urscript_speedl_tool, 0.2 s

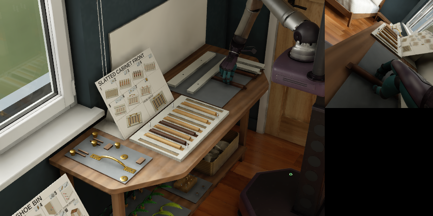R 349 1355 2317, -2 100 -3, -58 -3 -81, 23, tips 14 28 124, 24 66 125, 6 65 125, -10 40 66, -21 39 59. Base. Camera 1382, -1 55 83, 100 1 0

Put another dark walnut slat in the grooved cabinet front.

speedl(in_tool([0.001, 0.000, 0.003, 0.00, 0.00, 0.00]), a=5)
rq_move(193)
set_thumb([0.000, 0.000, 0.000])
set_index([0.000, 0.000, 0.000])
set_middle([0.000, 0.000, 0.000])
set_ring([0.000, 0.000, 0.000])
set_little([0.000, 0.000, 0.000])
set_base([0.000, 0.000, 0.00])
